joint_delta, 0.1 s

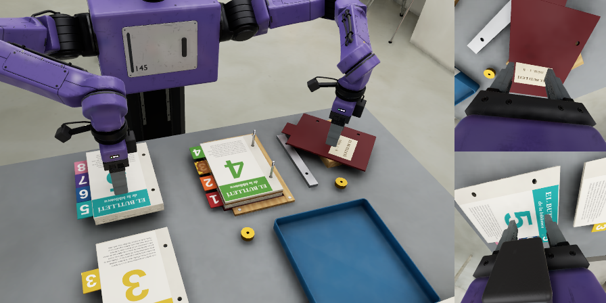R joints 126 46 60 110 -40 -95 -5, 467 -177 88, 0 0 -100, 100 -1 0, 58. L joints 145 74 37 109 -44 -106 107, 451 387 75, -1 0 -100, -71 71 0, 64. Torso joints 615. Base. Camera 1090 -183 726, -68 28 -68, 33 94 6

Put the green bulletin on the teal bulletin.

R506415525529518541582500 B500500500
